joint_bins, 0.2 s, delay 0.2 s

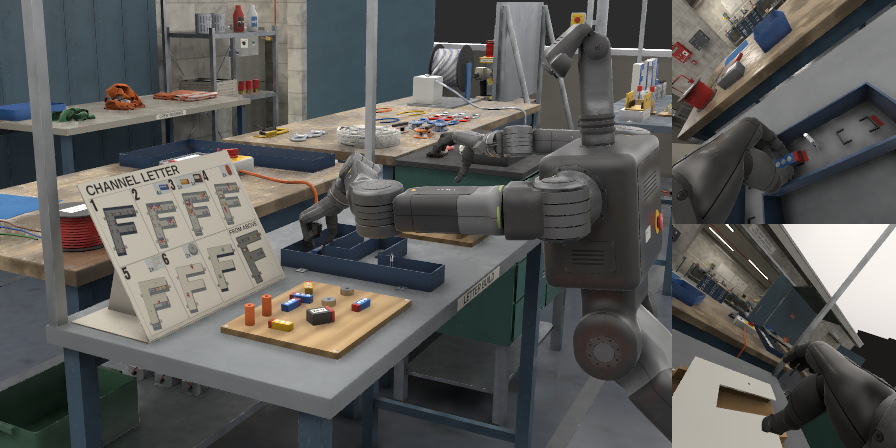R joints 68 88 -56 137 19 -70 80, 490 -395 159, 60 -22 -77, 72 -26 64, 86, tips 15 -4 124, 21 98 125, 4 97 125, -12 98 122, -28 98 106. L joints 91 8 -84 68 49 -76 69, 650 -12 6, 1 -2 -100, -100 -9 -1, 3, tips 13 -34 124, 16 -60 124, 7 -45 63, -10 -43 56, -22 -42 51. Torso joints 211. Base. Camera -293 1635 566, 46 -85 -25, -88 -48 1

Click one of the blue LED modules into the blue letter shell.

128 128 128 128 128 128 128 230 128 128 128 128 128 128 128 128 128 128 128 128 128 128 128 128 128 129 127 129 127 128 38 128 130 128 128 127 128 128 128 128 128 128 128 128 128 128 128 128 128 128
